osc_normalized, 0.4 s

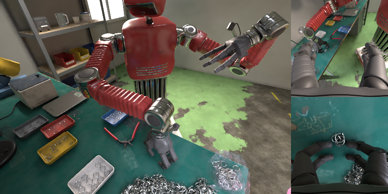R 665 -89 678, 0 0 -100, 89 45 0, 31, tips 18 -24 130, 18 23 130, -18 23 130, -18 -23 130. L 479 165 963, -8 -86 -50, -93 25 -29, 126, tips 18 74 147, 18 -74 147, -18 -74 147, -18 74 147. Camera 979 -168 1207, -81 10 -58, 17 98 -6

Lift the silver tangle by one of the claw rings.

[0.007, -0.001, -0.018, 0.000, 0.000, 0.000, 0.51, 0.000, 0.000, 0.000, 0.000, 0.000, 0.000, 0.000, 0.000, 0.000, 0.000, 0.000, 0.000, 0.000, 0.000, 0.000, 0.000, 0.000, 0.000, -1.00, 0.000, 0.000, 0.000, 0.000, 0.000, 0.000, 0.000, 0.000, 0.000, 0.000, 0.000, 0.000]
